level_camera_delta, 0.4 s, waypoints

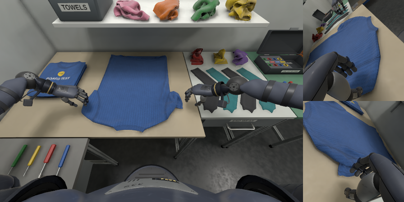R 222 522 367, -10 99 3, -83 -10 54, 37, tips 14 21 124, 21 73 126, 4 73 126, -13 73 121, -27 75 109. L -389 529 356, 9 100 2, -99 10 -14, 37, tips 15 -20 124, 21 -73 126, 4 -72 125, -12 -73 122, -27 -75 109. Base. Head 0 54. Camera 596, 0 81 58, 100 0 0

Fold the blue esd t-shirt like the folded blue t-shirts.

R482507510496551495499t500500500i500500499m500500499r500500500l500500500 L504505501499503505498t500499501i499501500m500500500r500500500l500500500 B500500500
